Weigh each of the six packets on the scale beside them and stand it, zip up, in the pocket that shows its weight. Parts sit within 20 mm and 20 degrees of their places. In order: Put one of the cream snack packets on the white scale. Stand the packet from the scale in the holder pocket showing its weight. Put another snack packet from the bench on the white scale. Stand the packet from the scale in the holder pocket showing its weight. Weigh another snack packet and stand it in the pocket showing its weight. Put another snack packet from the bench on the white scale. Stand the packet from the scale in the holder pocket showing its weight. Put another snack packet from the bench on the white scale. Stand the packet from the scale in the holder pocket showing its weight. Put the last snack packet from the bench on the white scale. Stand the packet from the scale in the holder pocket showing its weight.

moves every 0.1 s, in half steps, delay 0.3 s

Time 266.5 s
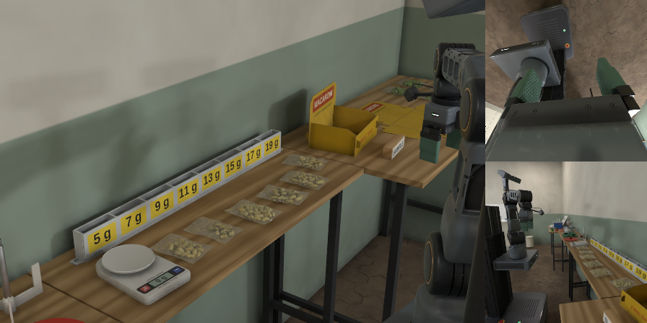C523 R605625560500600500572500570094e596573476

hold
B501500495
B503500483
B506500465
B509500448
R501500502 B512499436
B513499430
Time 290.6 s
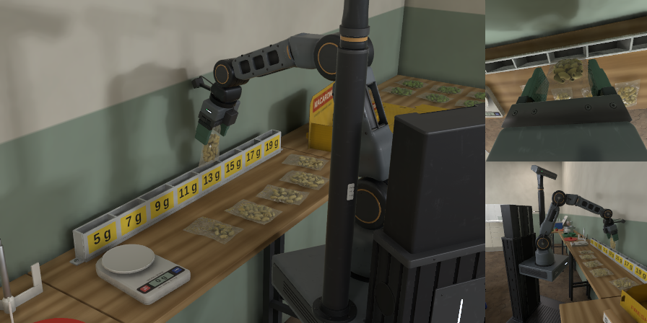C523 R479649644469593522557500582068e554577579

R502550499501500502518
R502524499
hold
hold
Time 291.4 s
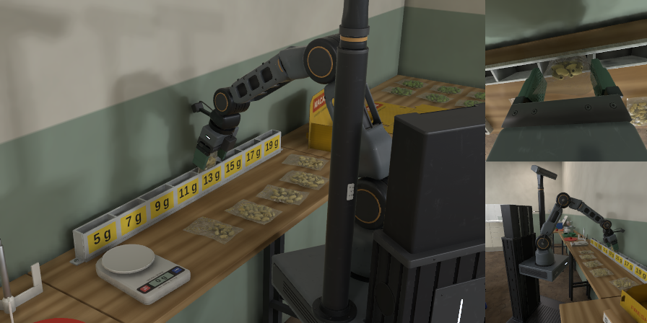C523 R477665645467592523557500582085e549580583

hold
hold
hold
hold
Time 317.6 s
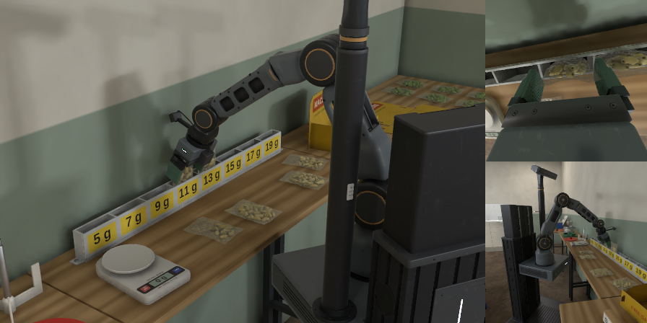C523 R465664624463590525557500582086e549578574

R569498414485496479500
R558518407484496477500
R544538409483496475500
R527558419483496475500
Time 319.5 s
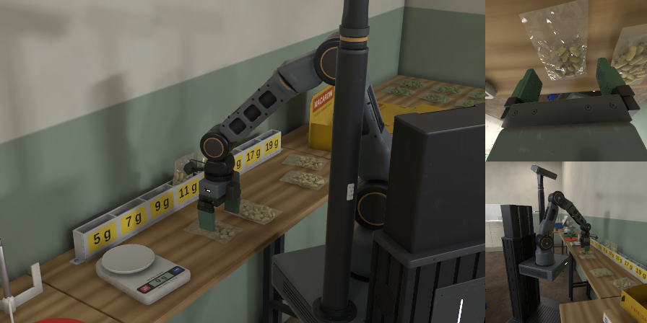C523 R487679586499600500552500585094e549576567

R498530501500500500500
R500518500500500500476
R500508500
R500502500
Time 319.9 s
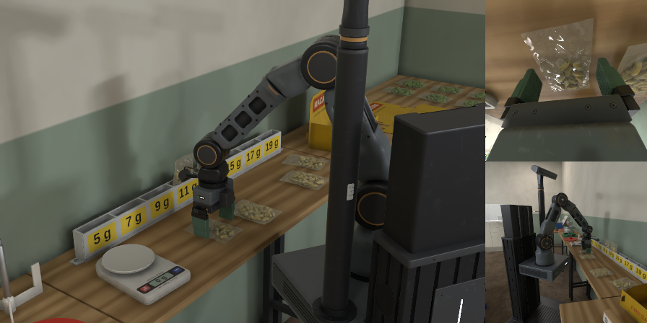C523 R484685588500600500553500585094e544579569

hold
hold
hold
hold
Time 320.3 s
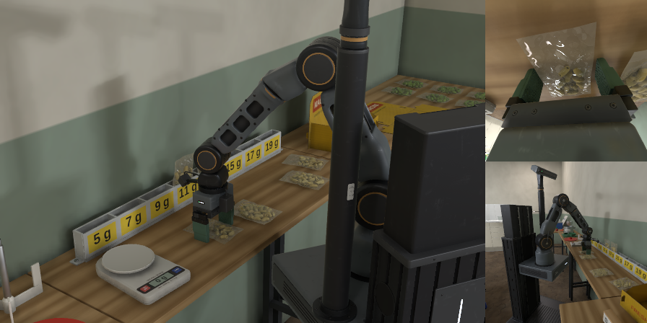C523 R484688588500600500553500585086e542580570

hold
R500498500
R500476500
R496450498500504500500
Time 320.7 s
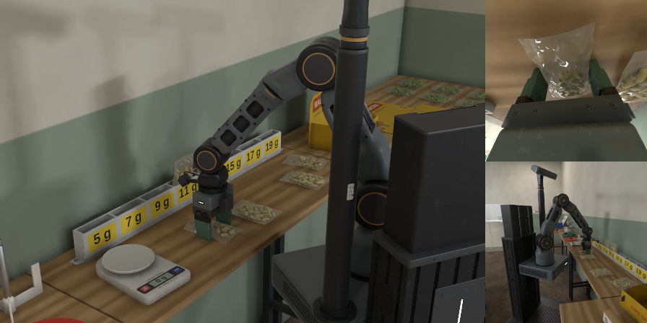C523 R484688588500600500553500585070e542580569

R480430482501522502500
R463426464500542500500
R450442452500558500500
R443466445500566500500
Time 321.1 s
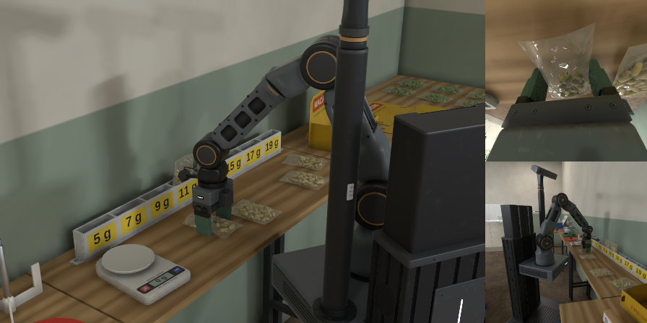C523 R484683587500600500554500584070e545578568

R438486441500572500500
R439496440500574500500
R442500443500572500500
R440502441500572500500
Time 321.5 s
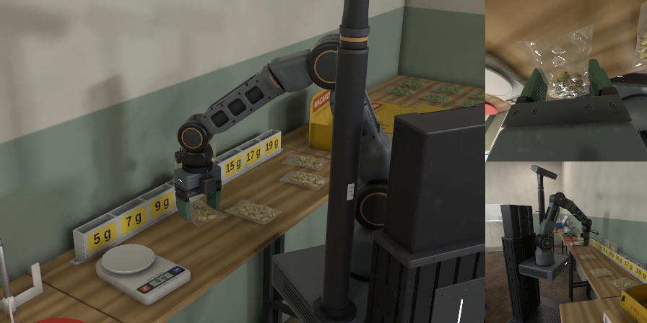C523 R472670576500600500585500552070e543578564

R439502443500572500500
R439502443500572500500
R442502443501570502500
R447504447501566502500
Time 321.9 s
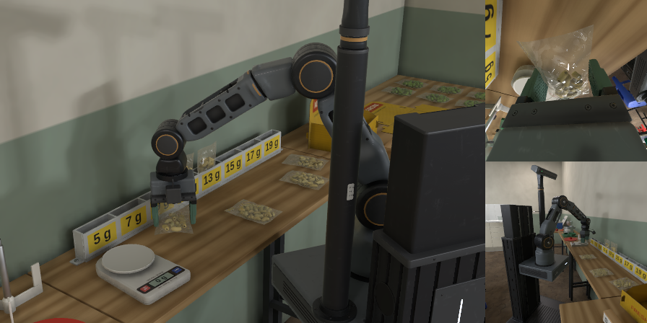C523 R461670565500600500600499509070e536582561

R455502456499554503500
R467502469498540501500
R481500484498522501500
R494500495500508500500
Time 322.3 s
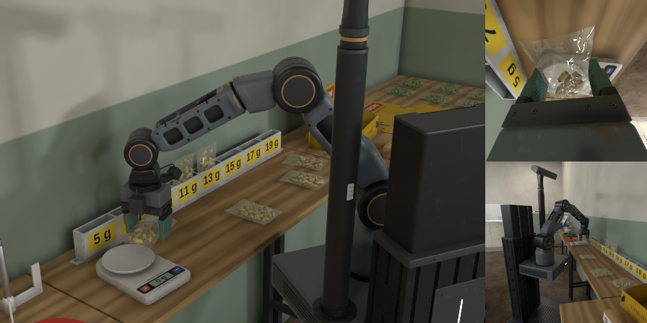C523 R448670552501600501589500455070e525590556

hold
hold
R500500500
R500502500
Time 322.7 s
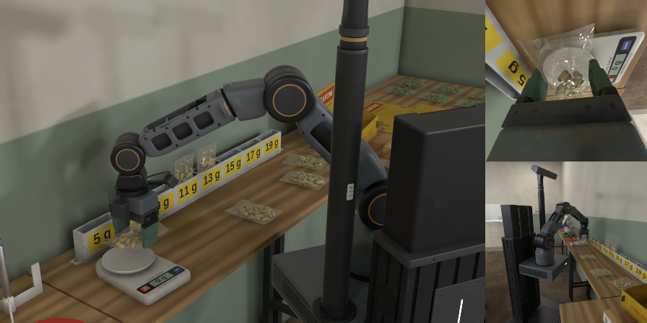C523 R444671549500600500582500443070e523591555

R500514500
R501526502
R501530502
R502528499
R502520499
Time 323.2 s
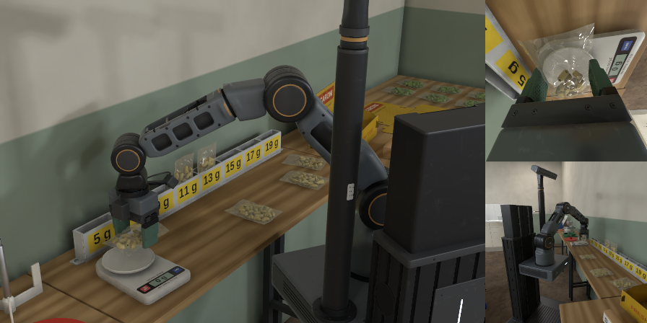C523 R444672549500600500582500443070e522592555

R500512500500500500524
hold
R500502500
hold
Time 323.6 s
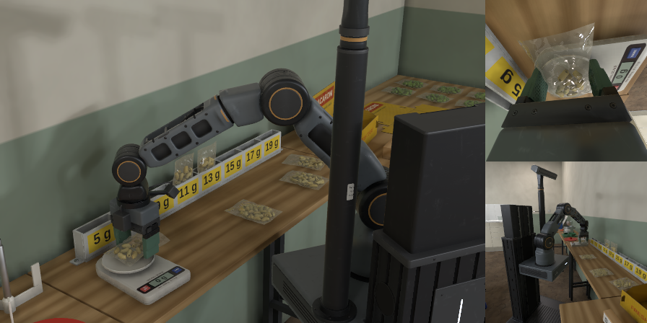C523 R445678549500600500582500443070e521593555

hold
hold
R500500500498500501500
R501498502488500508500
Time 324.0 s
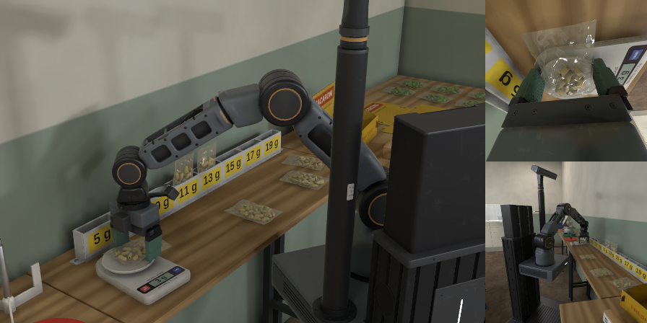C523 R445678549500600500582500443093e521593555

R501498502480500514500
R502498503475500520500
R502498503470500523500
R502496503467500523500
